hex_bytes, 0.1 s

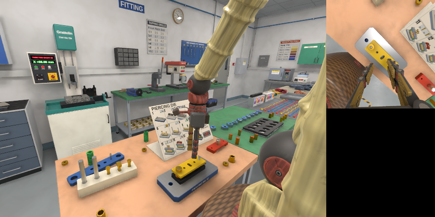R 132 348 538, 0 100 1, 9 -1 100, 44. Base. Camera 496, 0 29 96, 100 -1 0

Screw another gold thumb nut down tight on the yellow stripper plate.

71984882880E806636AAE800800800
